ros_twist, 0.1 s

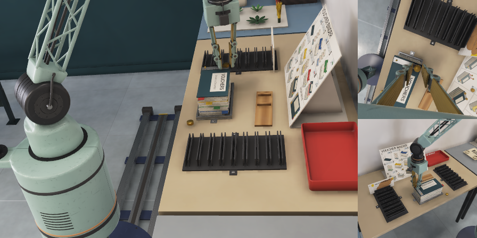R 459 -534 124, 0 0 -100, 22 -98 0, 33. Camera -1107 -678 942, 81 19 -56, 13 -98 -13

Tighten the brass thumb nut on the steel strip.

twist: {linear: {x: 0.000, y: 0.000, z: 0.000}, angular: {x: 0.00, y: 0.00, z: -1.49}}
gripper: {position: 0.000}
